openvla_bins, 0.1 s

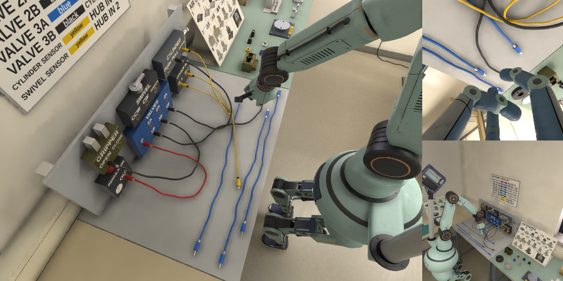R 167 -145 855, 1 19 98, 7 -98 19, 31, tips 0 29 103, 18 10 147, -19 11 147. Base. Camera 787, 1 -51 -86

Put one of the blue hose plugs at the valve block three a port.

139 131 139 127 134 140 56 128 128 128 128 128 128 128 128 128 128 128 128
